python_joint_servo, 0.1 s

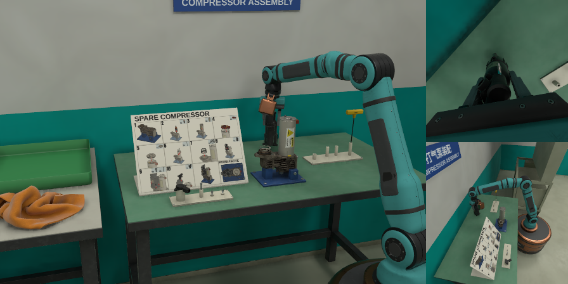R joints -4 19 86 0 75 -139, 841 52 866, 0 0 -100, -61 -79 0, 54. Camera -814 1163 1444, 85 -42 -32, -44 -90 0
arm.servo_j([-0.067, 0.331, 1.493, 0.000, 1.317, -2.418])
arm.gripper.move(0.054)

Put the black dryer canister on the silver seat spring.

arm.servo_j([-0.095, 0.284, 1.497, 0.001, 1.360, -2.046])
arm.gripper.move(0.044)
